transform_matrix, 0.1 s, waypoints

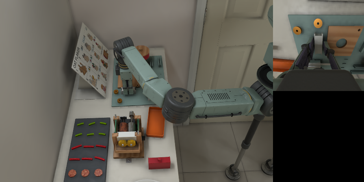R 716 -311 789, 0 0 -100, -15 -99 0, 29. Camera 781 599 1728, -8 -68 -73, -98 17 -5
matrix: 0.989 -0.147 0.000 0.716 -0.147 -0.989 -0.003 -0.311 0.001 0.003 -1.000 0.789; gripper: 0.029

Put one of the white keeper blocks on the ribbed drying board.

matrix: 0.987 -0.158 0.003 0.715 -0.158 -0.987 -0.001 -0.311 0.003 0.000 -1.000 0.790; gripper: 0.036
